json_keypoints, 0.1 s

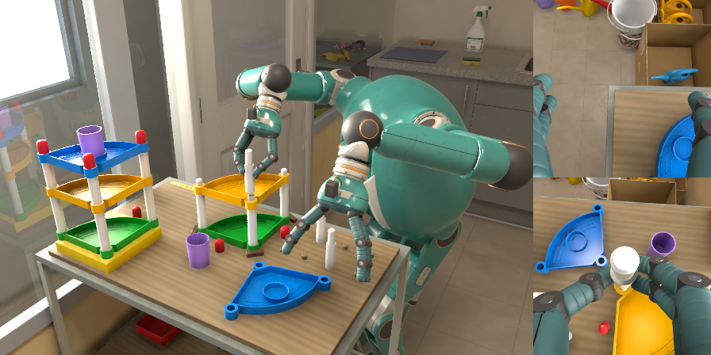R 535 162 245, 47 41 -78, 68 -73 3, 13, tips 0 -15 144, 12 14 146, -12 15 146. L 538 539 240, 46 33 -82, 57 -82 0, 126, tips 0 75 145, 12 -74 147, -12 -74 147. Base. Camera 891 1166 759, -33 -83 -45, -93 38 -2
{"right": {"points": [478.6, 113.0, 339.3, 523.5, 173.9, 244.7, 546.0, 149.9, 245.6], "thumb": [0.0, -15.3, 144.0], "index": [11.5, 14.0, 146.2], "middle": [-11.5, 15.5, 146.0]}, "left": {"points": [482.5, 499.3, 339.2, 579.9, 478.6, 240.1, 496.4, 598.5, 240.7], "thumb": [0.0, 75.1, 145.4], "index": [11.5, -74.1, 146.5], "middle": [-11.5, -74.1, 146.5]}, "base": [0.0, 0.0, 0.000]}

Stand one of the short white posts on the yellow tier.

{"right": {"points": [476.3, 110.1, 335.9, 525.2, 166.3, 241.3, 539.1, 151.5, 241.9], "thumb": [0.0, 16.9, 124.6], "index": [11.5, -13.8, 131.4], "middle": [-11.5, -12.5, 132.0]}, "left": {"points": [482.4, 499.4, 339.1, 579.8, 478.7, 240.0, 496.3, 598.6, 240.6]}, "base": [-0.1, -0.1, 0.000]}
